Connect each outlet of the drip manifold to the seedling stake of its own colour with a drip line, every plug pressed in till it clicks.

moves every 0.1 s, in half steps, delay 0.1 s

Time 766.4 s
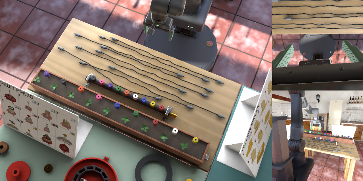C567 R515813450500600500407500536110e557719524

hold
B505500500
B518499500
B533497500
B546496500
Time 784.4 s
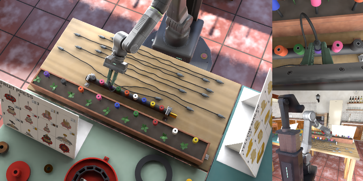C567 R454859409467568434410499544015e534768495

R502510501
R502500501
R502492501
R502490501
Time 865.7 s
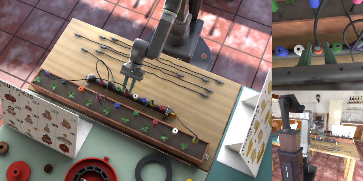C567 R476858398469569435410500543024e542767497

R502500501
R504490509
R510476521503498499500
R514458534509492496500
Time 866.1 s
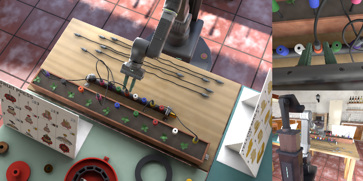C567 R477856400469570436410500543024e543766500

R516442542517484493500
R515434546522478491500
R508432549527476491500
R497434553530474491500
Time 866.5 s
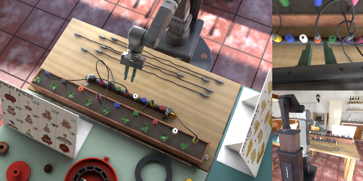C567 R479844408480579442405500532024e547765508

R487438556530472491500
R474448559531472493500
R464458560530474495500
R454470562530474498500
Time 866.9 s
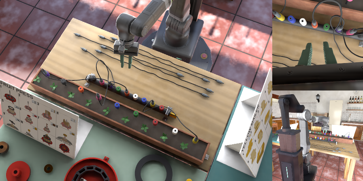C567 R475832420495590458401500512024e547765508

R447480563532474499500
R445488564531474500500
R443494563530474502500
R439502561530474502500
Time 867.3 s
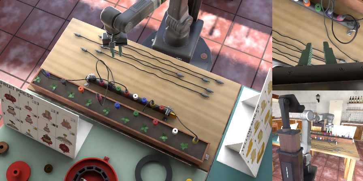C567 R464827434501598478400500492024e540766502

R438508558531474505500
R439514556530474507500
R440518555529474508500
R439528552528474510500
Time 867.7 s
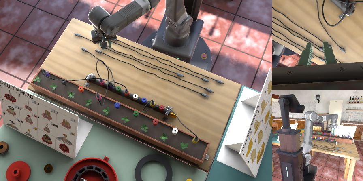C567 R451830446500600500404500473024e531768495

R441534548528474510500
R443540545529474513500
R443546540528474515500
R446550535526472516500
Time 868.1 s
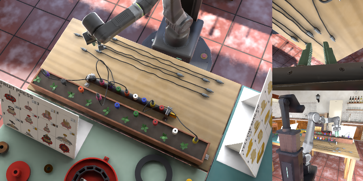C567 R438837456490597520411500455024e524771491

R449554530525472517500
R452560527524474519500
R456564524524474519500
R459566522523474521500
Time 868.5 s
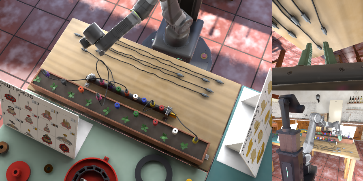C567 R426850463473590534422500438024e519772487

R461568518520474522500
R468562515519474524500
R476556512519474524500
R486540506515478519500
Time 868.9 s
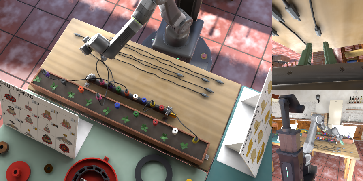C567 R418864467453578541435500424024e515775484

R494524503511484514500
R498510504504490509500
hold
hold
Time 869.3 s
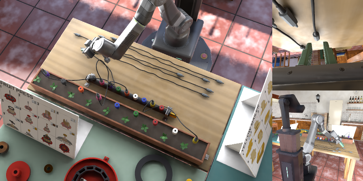C567 R416869467442571540444500417024e514775483

hold
hold
hold
R503498499
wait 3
R497514505500498500500
R494528508500496500500
